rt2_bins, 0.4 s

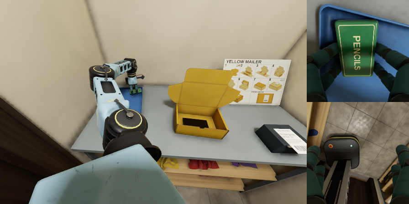R 415 -199 982, -1 0 -100, 0 -100 0, 112, tips 18 -66 131, 19 66 131, -19 66 131, -19 -66 131. L 192 764 840, 0 0 -100, -11 -99 0, 48, tips 19 31 130, 19 -34 131, -19 -33 131, -19 32 131. Base. Head 68 41. Camera 84 80 1309, 28 70 -65, 93 -37 0

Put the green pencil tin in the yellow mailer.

0 128 128 128 128 128 128 0 128 128 128 128 128 128 128 128 128 128 128 128 132 101 177 128 128 122 178 128 128 128 128 128 128 128 128 128 128 128 128 128 128 128 128 128
